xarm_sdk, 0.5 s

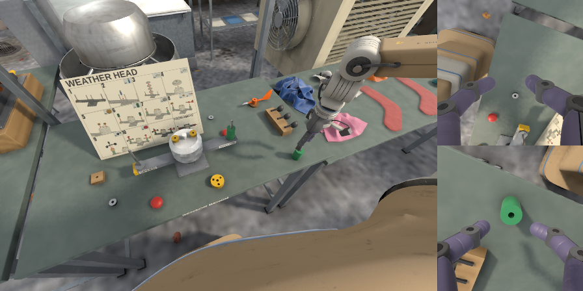R 322 -456 94, 0 0 -100, -34 94 0, 45, tips 0 -31 146, 0 31 146. L 317 412 266, 0 0 -100, 94 34 0, 33, tips 0 25 146, 0 -24 146. Base. Camera 84 -28 598, 55 -22 -81, -37 -93 0
right.set_servo_cartesian([321.6, -455.7, 93.8, 179.8, -0.1, -160.3])
right.set_gripper_position(303)
right.move_thumb(0.0, -30.9, 146.1)
right.move_index(0.0, 30.6, 146.3)
left.set_servo_cartesian([317.3, 412.2, 265.7, 179.8, -0.1, 110.1])
left.set_gripper_position(221)
left.move_thumb(0.0, 25.0, 146.0)
left.move_index(0.0, -24.4, 146.4)
base.move(0.0, 0.0, 0.0)

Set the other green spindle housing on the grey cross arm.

right.set_servo_cartesian([321.8, -453.7, 67.2, 179.8, -0.1, -160.3])
right.set_gripper_position(301)
right.move_thumb(0.0, -30.8, 146.2)
right.move_index(0.0, 30.0, 147.1)
left.set_servo_cartesian([317.4, 412.2, 265.7, 179.9, -0.1, 110.1])
base.move(0.0, 0.1, 0.0)
